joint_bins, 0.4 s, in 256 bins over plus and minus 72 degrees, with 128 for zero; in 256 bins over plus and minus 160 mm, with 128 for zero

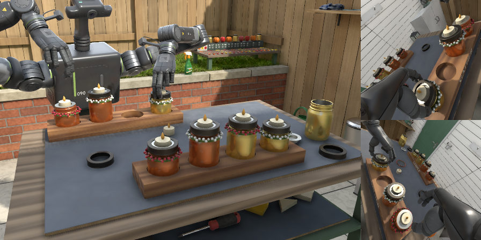R joints 148 61 -83 127 108 -89 52, 363 -181 1078, 2 1 -100, 94 34 2, 49, tips 15 14 125, 24 79 126, 6 78 126, -10 40 66, -22 39 59. L joints 139 57 -103 121 104 -59 20, 445 138 979, 2 -1 -100, -70 72 -2, 67, tips 14 -6 124, 24 -88 125, 6 -88 125, -10 -43 56, -22 -42 51. Torso joints 152. Base. Camera 1361 -455 1290, -75 56 -36, 60 80 0

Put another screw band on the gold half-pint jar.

128 128 128 128 128 128 128 131 128 128 128 128 128 128 128 128 128 128 128 128 128 128 128 129 127 128 128 127 127 132 186 126 153 131 129 115 129 128 116 130 128 128 128 128 128 128 128 128 128 128
